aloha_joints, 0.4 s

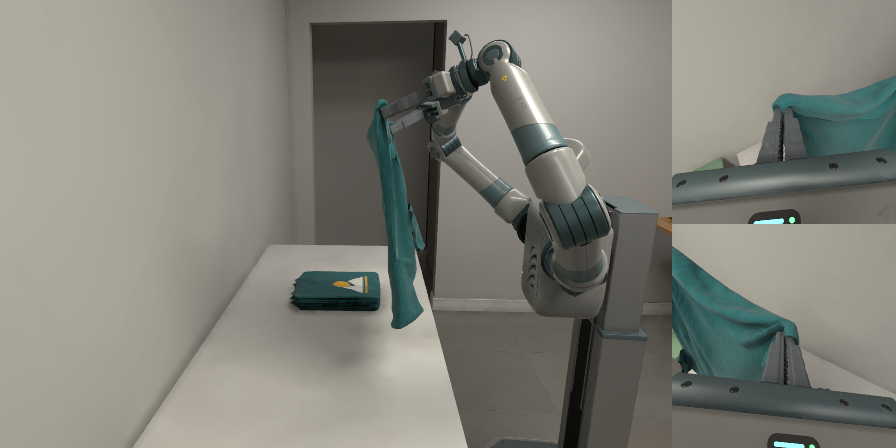R joints 127 31 -59 104 -98 88 -127, 560 -53 701, 80 42 -42, 47 -88 0, 2. L joints 147 56 -82 90 102 -79 23, 559 329 770, 86 -35 -38, -38 -93 0, 4. Torso joints 655. Base. Camera 518 1470 819, 14 -95 -27, -99 -14 -1
[2.568, 0.977, -1.433, 1.570, 1.781, -1.378, 0.406, 0.03, 2.209, 0.540, -1.030, 1.816, -1.703, 1.537, -2.220, 0.02, 0.655, 0.000, 0.000, 0.000]

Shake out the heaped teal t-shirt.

[2.568, 0.977, -1.433, 1.570, 1.781, -1.377, 0.406, 0.00, 2.210, 0.541, -1.031, 1.819, -1.706, 1.537, -2.219, 0.01, 0.655, 0.000, 0.000, 0.000]
